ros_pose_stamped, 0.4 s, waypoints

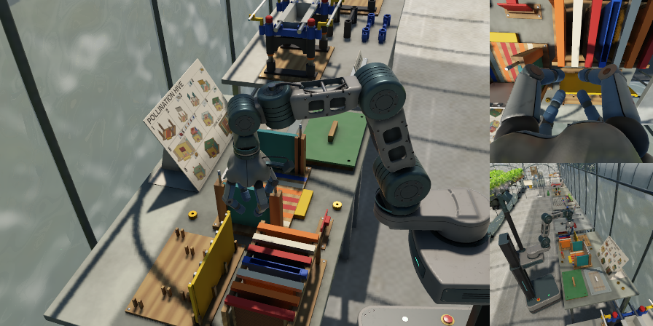R 591 56 228, -1 0 -100, 85 52 -1, 40, tips 0 -30 157, 30 0 158, 0 29 157, -29 0 158. Base. Camera 485 931 1061, 10 -77 -62, -99 -7 -7
pose: {position: {x: 0.5908, y: 0.0561, z: 0.2281}, orientation: {x: -0.490, y: -0.872, z: 0.003, w: 0.002}}
gripper: {position: 0.0400}
thumb: {thumb_x: 0.0000, thumb_y: -0.0297, thumb_z: 0.1572}
index: {index_x: 0.0299, index_y: 0.0000, index_z: 0.1577}
middle: {middle_x: 0.0000, middle_y: 0.0293, middle_z: 0.1575}
ring: {ring_x: -0.0295, ring_y: 0.0000, ring_z: 0.1577}
base: {forward: 0.0000, left: 0.0000, turn_left: 0.000}

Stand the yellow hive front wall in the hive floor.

pose: {position: {x: 0.6939, y: 0.1200, z: 0.1750}, orientation: {x: -0.501, y: -0.865, z: 0.000, w: -0.002}}
index: {index_x: 0.0298, index_y: 0.0000, index_z: 0.1577}
middle: {middle_x: 0.0000, middle_y: 0.0293, middle_z: 0.1578}
ring: {ring_x: -0.0300, ring_y: 0.0000, ring_z: 0.1577}
